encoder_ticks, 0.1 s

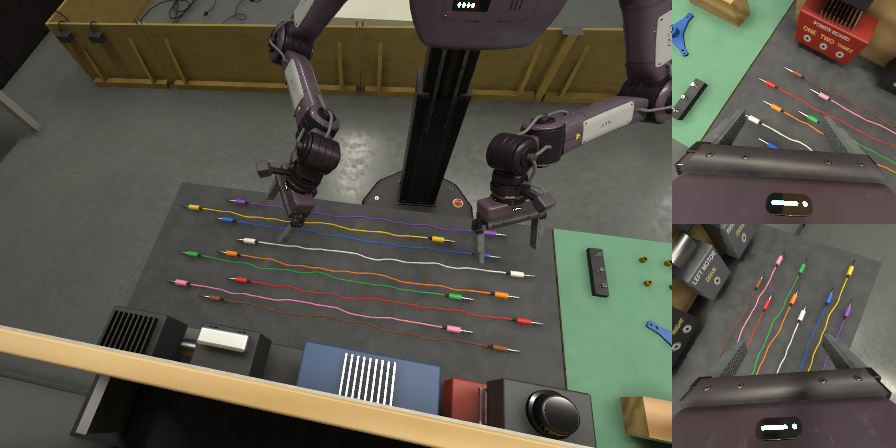R joints -9 39 -10 116 14 -94 71, 442 -399 1021, 25 -52 -82, -90 -43 0, 110. L joints 22 30 -56 113 5 -91 72, 483 99 1020, 54 19 -82, 34 -94 1, 110. Torso joints 895. Base. Camera 806 -170 1731, -44 -12 -89, -11 99 -7
1949,2492,1932,3365,2208,982,2858,110,2294,2384,1408,3333,2101,1007,2873,110,895,0,0,2048

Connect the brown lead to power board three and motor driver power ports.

1946,2494,1933,3371,2209,979,2859,110,2293,2387,1408,3337,2101,1006,2874,110,895,38,-37,2032
